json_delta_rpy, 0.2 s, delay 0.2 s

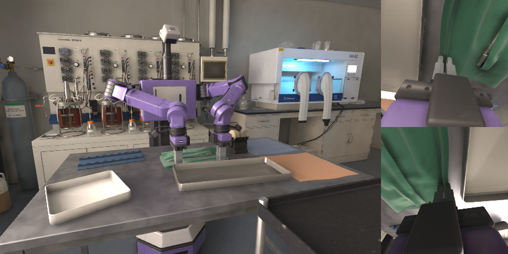R 583 -62 13, 0 0 -100, 100 0 0, 7. L 587 126 13, 0 0 -100, -100 0 0, 9. Base. Camera 1364 -243 330, -94 28 -20, 29 96 0

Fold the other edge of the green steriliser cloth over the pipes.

{"right": {"position": {"x": -1.3, "y": 0.0, "z": 0.5}, "rotation": {"roll": 0.4, "pitch": -0.2, "yaw": 0.4}}, "left": {"position": {"x": -1.7, "y": -0.8, "z": -0.2}, "grip": 0.07}}
